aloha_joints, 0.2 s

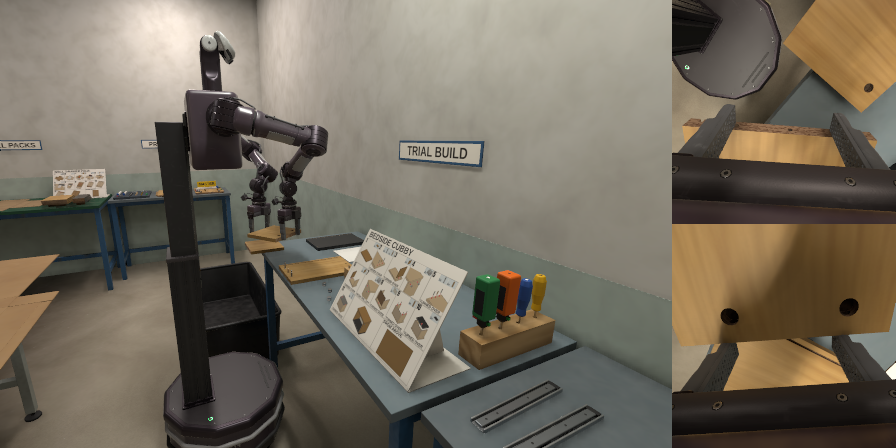R joints 77 10 -116 98 -65 -18 54, 336 -11 138, 1 -4 -100, 83 56 -1, 90. L joints 57 43 -105 123 -72 -40 111, 231 144 137, -2 3 -100, 83 56 0, 91. Torso joints 925. Base. Camera -88 -1439 556, 40 88 -24, 91 -41 0
[0.989, 0.755, -1.837, 2.146, -1.250, -0.704, 1.938, 0.82, 1.335, 0.170, -2.030, 1.712, -1.142, -0.314, 0.941, 0.82, 0.925, 0.000, 0.000, 0.000]

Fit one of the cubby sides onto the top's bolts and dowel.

[0.927, 0.721, -1.828, 2.113, -1.206, -0.759, 2.069, 0.82, 1.322, 0.119, -2.057, 1.636, -1.078, -0.279, 0.748, 0.82, 0.925, 0.000, 0.000, 0.000]
